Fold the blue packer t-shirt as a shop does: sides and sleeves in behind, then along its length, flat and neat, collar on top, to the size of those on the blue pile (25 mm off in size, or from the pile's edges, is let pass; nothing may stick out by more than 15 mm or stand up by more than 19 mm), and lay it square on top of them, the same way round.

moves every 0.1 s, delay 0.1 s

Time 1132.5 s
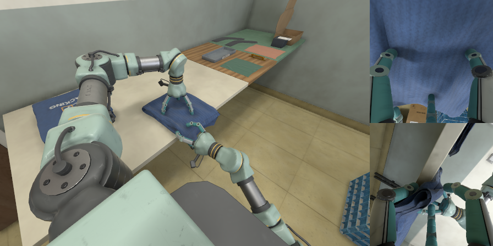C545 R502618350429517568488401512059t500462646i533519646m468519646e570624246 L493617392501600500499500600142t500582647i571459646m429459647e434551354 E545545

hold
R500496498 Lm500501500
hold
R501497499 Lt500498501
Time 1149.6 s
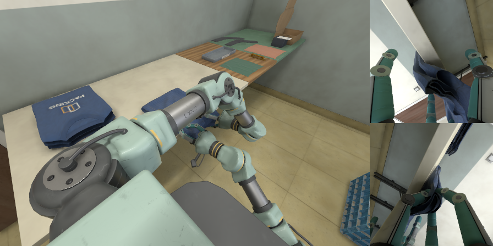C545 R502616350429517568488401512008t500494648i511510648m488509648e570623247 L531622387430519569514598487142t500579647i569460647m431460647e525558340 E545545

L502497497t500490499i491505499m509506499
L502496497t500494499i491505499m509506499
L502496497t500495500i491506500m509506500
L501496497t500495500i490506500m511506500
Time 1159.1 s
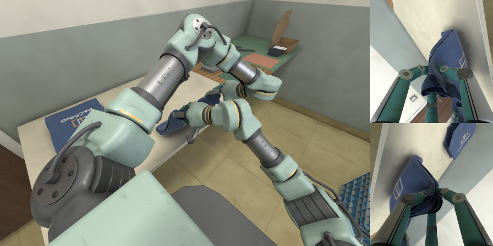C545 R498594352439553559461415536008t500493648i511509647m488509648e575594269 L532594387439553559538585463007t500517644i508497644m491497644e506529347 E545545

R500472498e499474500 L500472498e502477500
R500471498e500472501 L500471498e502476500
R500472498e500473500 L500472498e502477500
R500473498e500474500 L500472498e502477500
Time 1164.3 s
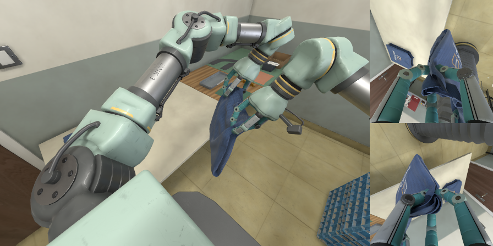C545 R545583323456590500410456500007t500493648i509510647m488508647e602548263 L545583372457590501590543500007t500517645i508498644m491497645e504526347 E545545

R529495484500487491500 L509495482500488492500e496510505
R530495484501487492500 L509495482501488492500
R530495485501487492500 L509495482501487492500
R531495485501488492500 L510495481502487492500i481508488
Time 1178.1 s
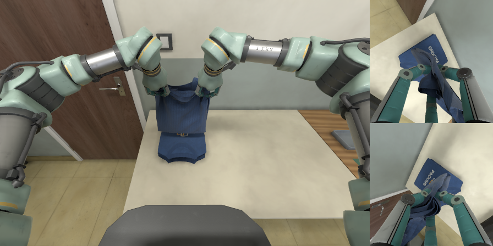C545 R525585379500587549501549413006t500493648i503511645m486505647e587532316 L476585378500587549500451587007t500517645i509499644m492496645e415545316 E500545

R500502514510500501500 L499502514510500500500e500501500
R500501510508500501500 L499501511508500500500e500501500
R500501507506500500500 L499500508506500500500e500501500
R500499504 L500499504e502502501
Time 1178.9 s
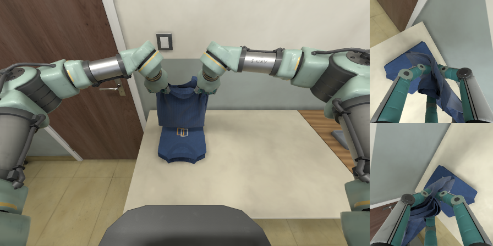C545 R524586386500579562501562421006t500493648i503510645m486505647e587536317 L475586386500579562500438579007t500517645i508499644m492496645e414545315 E500545

hold
L500498498
hold
Re497504501 Le502503501
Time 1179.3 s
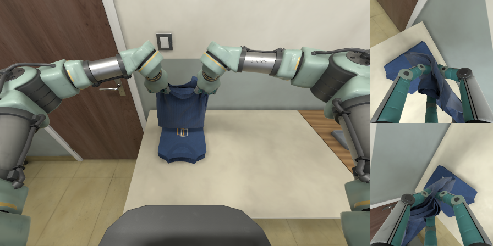C545 R524586386500579562501562421006t500493648i503510645m486505647e587536317 L475586386500579562500438579007t500517645i508499644m492496645e414545316 E500545

Re497505500 Le502504501
R500498498
R500497498e497507500 Le503506501
Re497507500 Le503506501
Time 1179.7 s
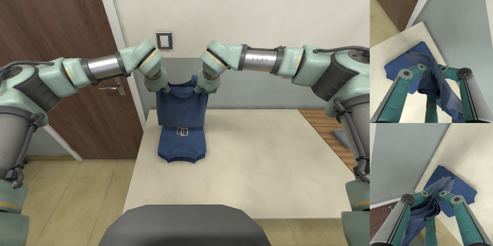C545 R524585386500579561501561421006t500493648i503510645m486505647e587535316 L475585386500579562500438579007t500517645i508499644m492496645e414544315 E500545

Re497509500 Le503507500
Re496508499 Le503507500
Re496508499 Le504508500
Re496510499 L500497498e504509500
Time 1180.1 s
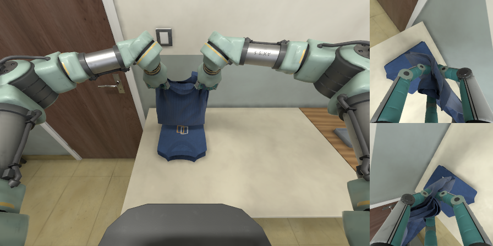C545 R524579386500579562501562421006t500493648i503510645m486505647e586532316 L475579386500579562500438579007t500517645i508499644m492496645e415541315 E500545

R500497499e496510499 Le504509500
Re495511499 Le505509500
Re495512498 Le505510499
Re495513498 Le506511499
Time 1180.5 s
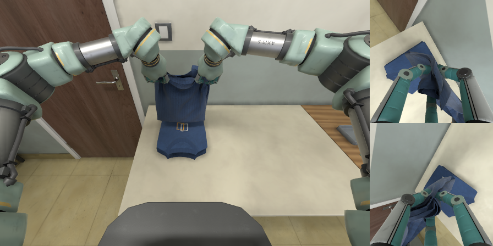C545 R524573386500579562501562421006t500493648i503510645m486505647e586529315 L475573386500579562500438579007t500517645i508499644m492496645e415537315 E500545

Re494513498 Le506512499
Re494512498 L500497499e506511499
Re494512497 Le506511499
Re494513497 Le507511499
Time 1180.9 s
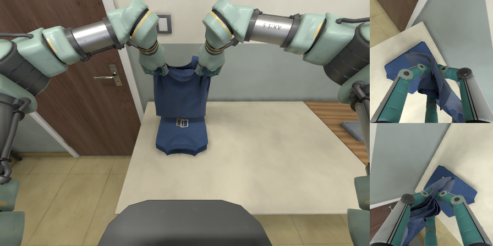C545 R524563387500579561501561421006t500493648i503510645m486505647e584523313 L475563386500579561500439579007t500517645i508499644m492496645e417531314 E500545

Re493513497 Le507512498
Re493514497 Le508512498
Re492514497 Le508512498
Re492514497 Le508512498
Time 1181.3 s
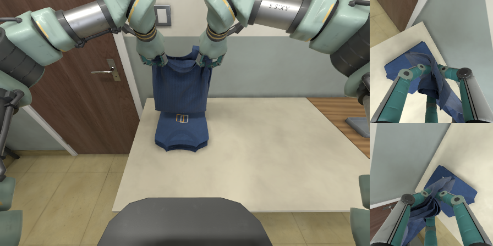C545 R524554387500579561501561421006t500493648i503510645m486505647e583518312 L475554386500579562500438579007t500517645i508499644m492496645e418525313 E500545

Re491514497 Le508512498
Re491514497 Le509512498
Re491514497 Le509512498
Re491514497 Le509512498
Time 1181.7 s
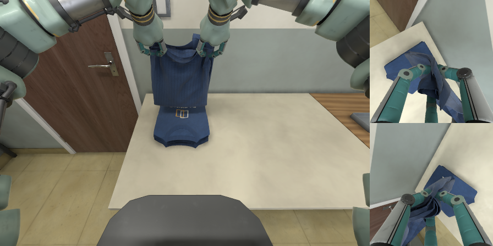C545 R524546387500579561501562421006t500493648i503510645m486505647e581513311 L475546386500579561500439579007t500517645i508499644m492496645e420520312 E500545

Re490514497 Le510512498
Re489514497 Le510512497
Re489514497 Le511512497
Re489514497 Le511512497
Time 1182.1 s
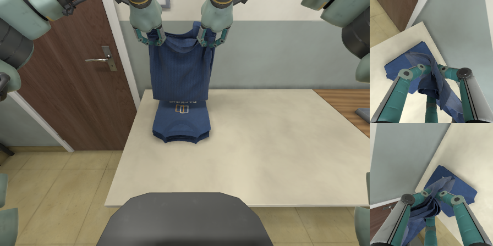C545 R524537387500579561501561421006t500493648i503510645m486505647e579509309 L475537386500579561500439579007t500517645i508499644m492496645e423515310 E500545

Re488514497 Le512512497
Re487515497 Le512513497
Re487515497 Le513513497
Re486515497 Le513513497
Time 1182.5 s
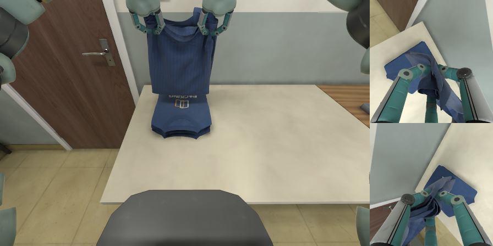C545 R524528387500579561501561421006t500493648i503510645m486505647e575504307 L475528386500579561500439579007t500517645i508499644m492496645e426510309 E500545

Re485515497 Le514512496
Re486514497 L500499498e514512496
R500499498e487512497 Le513511497
Re488511498 Le511509498
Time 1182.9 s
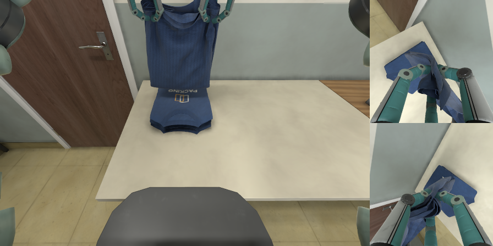C545 R524519387500579561501561421006t500493648i503510645m486505647e570500305 L475519387500579561500439579007t500517645i508499644m492496645e431505306 E500545

Re490510499 Le510508499
Re491509500 Le509507499
Re491508500 Le508507500
L500500499
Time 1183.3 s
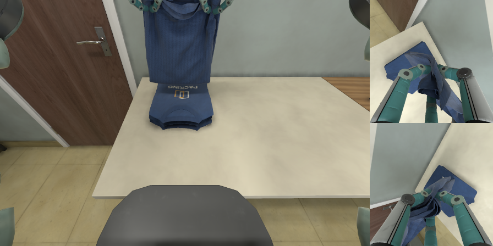C545 R524514387500579561501561421006t500493648i503510645m486505647e568498304 L475514387500579562500438579007t500517645i508499644m492496645e434502305 E500545

Re494506501 Le506505501
hold
L500500498
hold
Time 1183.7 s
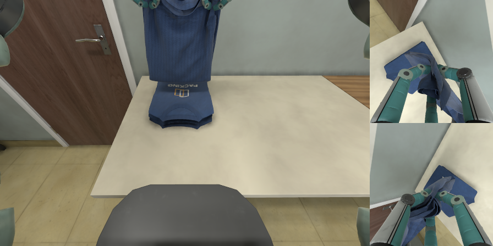C545 R524512387500579561501561421006t500493648i503510645m486505647e567497303 L475512387500579561500439579007t500517645i508499644m492496645e434501305 E500545

hold
R500500498 L500499498
hold
hold
hold
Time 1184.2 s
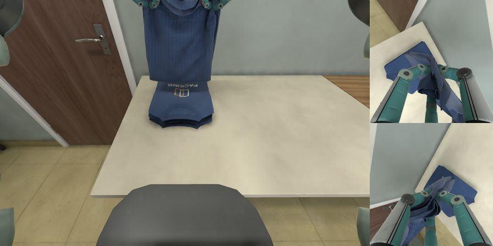C545 R524512387500579562501562421006t500493648i503510645m486505647e567497303 L475512387500579562500438579007t500517645i508499644m492496645e434501305 E500545

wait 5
R501500501501501500500 L500500500501500500500
R501500503502501500500 L500500503502500499500
R500501506503501500500 L500501506503500499500
R500501507504500500500 L500501508504500500500
R500502509506500500500 L501502510505500500500
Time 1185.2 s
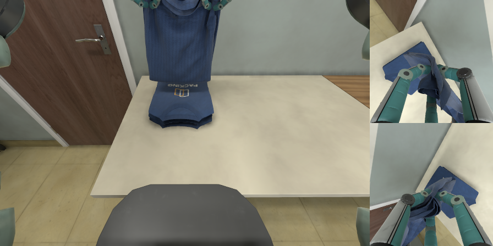C545 R524513389500577563500563423006t500493648i503510645m486505647e567498304 L475513388500577563499437577007t500517645i508499644m492496645e434502306 E500545

R501503511507500500500 L501502512506500500500
R501503514507500501500 L501503514507500500500
R501503516508500501500 L500503516508500500500
R501504518509501500500 L500505519509501500500
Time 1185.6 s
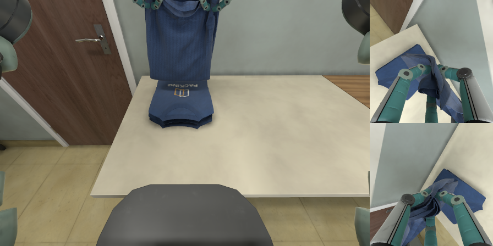C545 R524514394500572569500569428006t500493648i503510645m486505647e568501306 L476514393500573569500431573007t500517645i508499644m492496645e433505308 E500545

R501505520510501500500 L500505521510501500500
R501505521511501500500 L501505522511501500500
R501505522511500500500 L501505523511500500500
R501505522511500500500 L502505523512500500500
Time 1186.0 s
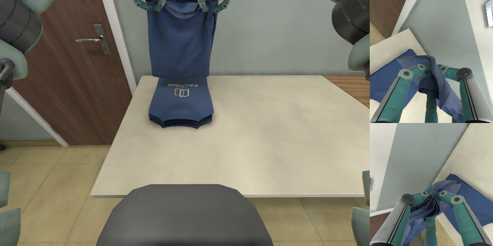C545 R525516400501565576499576435006t500493648i503510645m486505647e569504308 L476516401501565576500424565007t500517645i508499644m492496645e433509310 E500545

R501505523511500500500 L502505523511500500500
R501505523512500500500 L501505523511501500500
R501505523512501500500 L501504523511501499500
R501505522512501500500 L501505523512501499500
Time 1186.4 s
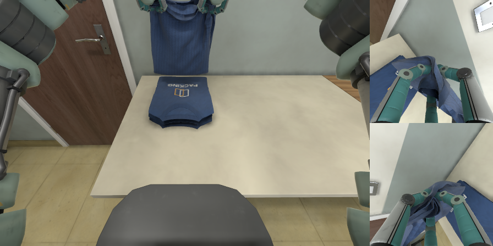C545 R525518410501553585499585447006t500493648i503510645m486505647e570511312 L476518411501554584501416554007t500517645i508499644m492496645e433516313 E500545

R501505522511501500500 L500505523512500499500e505516508
R501505522511500500500 L500506523511500500500
R501505521511500500500 L501505522511500500500
R501504520510500499500 L501504520510501500500e508515507
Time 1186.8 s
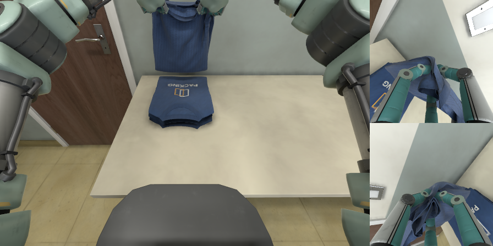C545 R525519419501541591499591459006t500493648i503510644m486505647e569516315 L476519420502542591500409542007t500517645i508499644m492496645e434521316 E500545

R501504518509501499500 L501503519509501500500e509511505
R500503516508501500500 L500503516508500500500e509509504
R500503514508500500500 L500503514508500500500
R501502511507500500500e492507504 L501502511507500500500
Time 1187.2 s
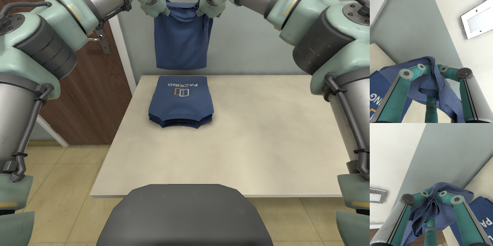C545 R525521426502532595499595468006t500493648i503510644m486505647e567520316 L476521427502533594501406533007t500517645i508499644m492496645e435523317 E500545

R501502509506500500500 L501502510506501500500
R500500506 L501501507e509506503
R500500504503500500500 L499500505503500500500e508504502
R500499502 Le507500501
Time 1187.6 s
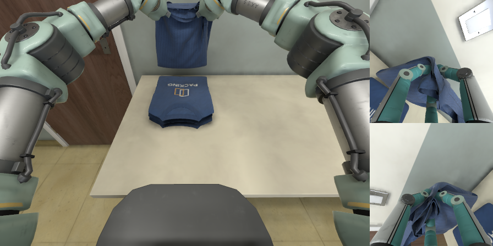C545 R526522430502525597499597475006t500493648i503510644m486505647e565522317 L477522431503526596501403526007t500517645i508499644m492496645e437526318 E500545

hold
hold
hold
hold
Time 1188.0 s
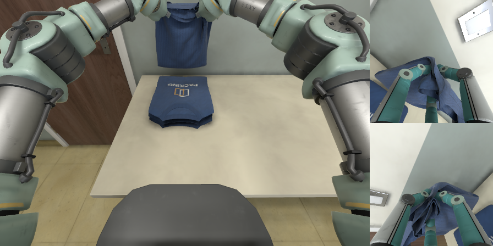C545 R525522431502524597499597476006t500493648i503510644m486505647e565522318 L476522432502525597501403525007t500517645i508499644m492496645e437525318 E500545

R501499498
hold
R502499498
hold
hold
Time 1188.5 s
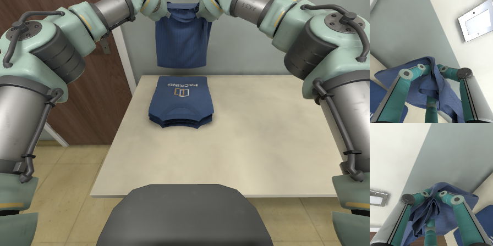C545 R526522431502524597499597476006t500493648i503510644m486505647e565522318 L476522432502525597501403525007t500517645i508499644m492496645e437525318 E500545

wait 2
R499500498501500500500 L500501499501500499500
R498503498 L500504499502500499500
R498507499e496503501 L500508500
R499511500501500500500e497503501 L500510500502500500500
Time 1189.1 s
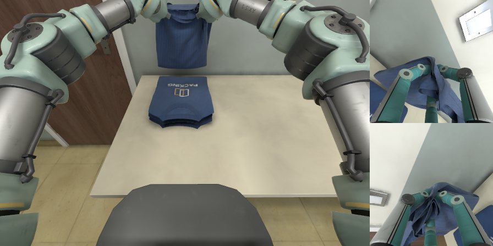C545 R525524431502524597499597476006t500493648i503510644m486505647e565523318 L477524433503524597500403524007t500517645i508499644m492496645e437527318 E500545

R500513500 L500513501
R501515500 L500515500e501509503
R501516500501500500500 L500517500501500500500e500505501
R500517500 L500516499e500506502
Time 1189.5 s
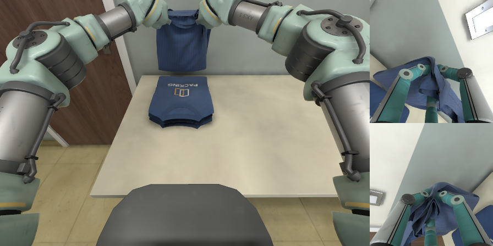C545 R526528432502523597499597477006t500493648i503510644m486505647e566523318 L477528433503523597500403523007t500517645i508499644m492496645e436529319 E500545

R500514499e498506502 L500514498
R500511497e498502501 L500511497
R500507493499500500500 L500508493499500500500
R500506489498500500500 L499506489498500500500
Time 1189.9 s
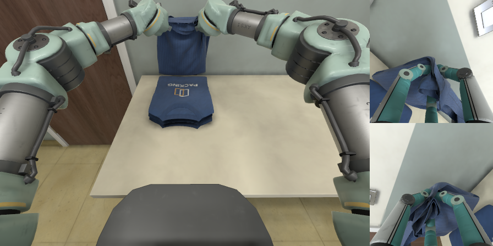C545 R525534432502522597499597478006t500493648i503510644m486505647e567525318 L477534433503522597500402522007t500517645i508499644m492496645e434530319 E500545

R500504484497500500500 L500504484497500500500
R500503481496500500500 L499502481496500500500
R500501477495500500500 L500501478495500500500
R500501476494500500500 L499501476494500500500
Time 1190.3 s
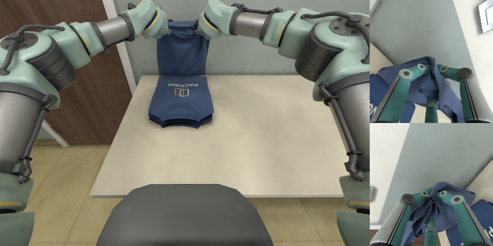C545 R525536427502526596499596474006t500493648i503510644m486505647e570523317 L476536428503526597500403526007t500517645i508499644m492496645e430530318 E500545

R500502476494500500500 L500502476494500500500
R499503477495500500500 L499503477495500500500
R500504480495500500500 L499504479495500500500
R499505481495500500500 L499506481495500500500
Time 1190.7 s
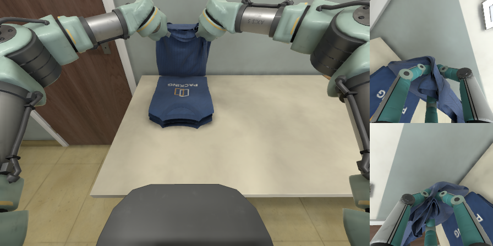C545 R525537419502533594499594467006t500493648i503510644m486505647e575519315 L476537421503532595500405532007t500517645i508499644m492496645e425526316 E500545

R500506483495500500500 L500506483495500500500
R500506483495500500500 L500506483495500500500
R500508483495500500500 L499507483495500500500
R499508483495500500500 L499508483495500501500
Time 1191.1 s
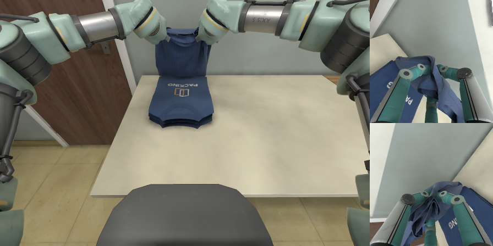C545 R525541413502539592499592461006t500493648i503510644m486505647e578517313 L476540414503539592500408539007t500517645i508499644m492496645e421524314 E500545

R499508483496500500500 L499509483496500501500
R499508484496500501500 L500509484496500500500
R500509484496500501500 L499509484496500500500
R500510484496500500500 L499509484496500500500
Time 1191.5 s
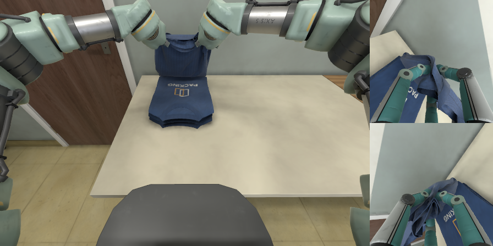C545 R525544408502543590499590457006t500493648i503510644m486505647e580516312 L476544409503543590501410543007t500517645i508499644m492496645e419524313 E500545

R500510484496500500500 L499510484496500500500
R499510484496500500500e501498499 L500510484496500500500
R500510484496501500500 L500510484
R500511484497501500500 L500510484497500500500
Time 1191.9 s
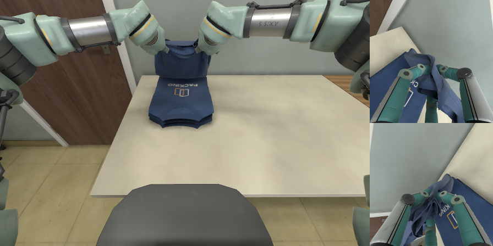C545 R524548403502548588499588452006t500493648i503510644m486505647e582515312 L476548404503548588501412548007t500517645i508499644m492496645e417524312 E500545

R500512484497500500500 L500511484497500500500
R500512484 L500512484497500500500
R500512484498500500500 L500512485498500500500
R499512484498500500500 L499513485498500500500e496501499
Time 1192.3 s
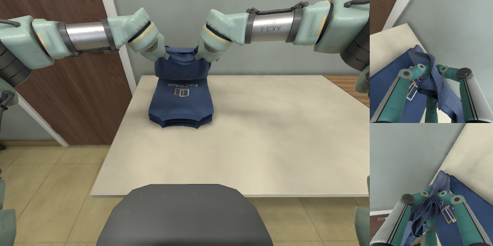C545 R525553397502551586499586449006t500493648i503510644m486505647e583515311 L476553399503550586501414550007t500517645i508499644m492496645e414524311 E500545

R499512485497500500500 L499513485498500500500
R500512485 L499512485498500500500
R500512487498500500500 L500511486498500500500
R500511488 L500511488
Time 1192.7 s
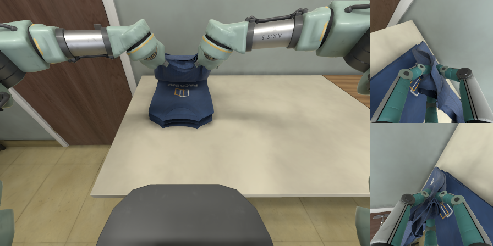C545 R524558392502553585499585447006t500493648i503510644m486505647e585515311 L475558394503552585501415552007t500517645i508499644m492496645e412524310 E500545

R500509490 L500509490
R500508491499500500500 L500508491499500500500
R500506492 L500505493
R500504494 L500503494
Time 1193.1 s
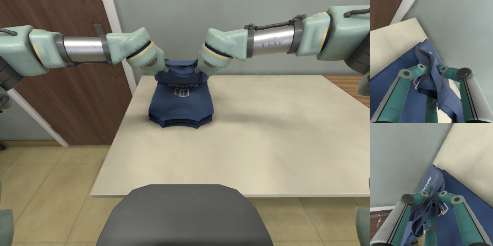C545 R524562389502554584499584446006t500493648i503510644m486505647e586516311 L475562391503554584501416554007t500517645i508499644m492496645e411525310 E500545

L500501496
hold
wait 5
R499498499
hold
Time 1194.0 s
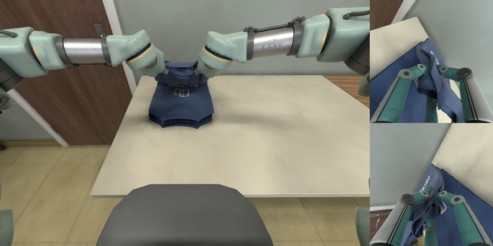C545 R524563388502554584499584446006t500493648i503510644m486505647e586517311 L475563390503554584501416554007t500517645i508499644m492496645e410526310 E500545

hold
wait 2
R502500497 L500500497
R503502495 L500502496499500501500
R502505493500501501500 L499505493
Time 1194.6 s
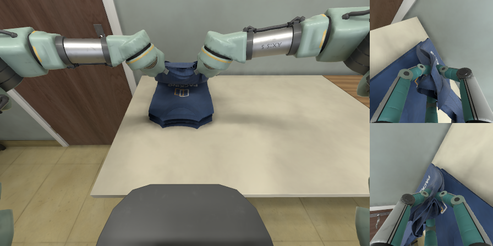C545 R524563388502554584499584446006t500493648i503510644m486505647e586517311 L475563390503554584501416554007t500517645i508499644m492496645e410526310 E500545

R501506491499501501500 L500506490
R500508488 L499508488
R500509486 L499510486
R499511485 L499511485499499500500
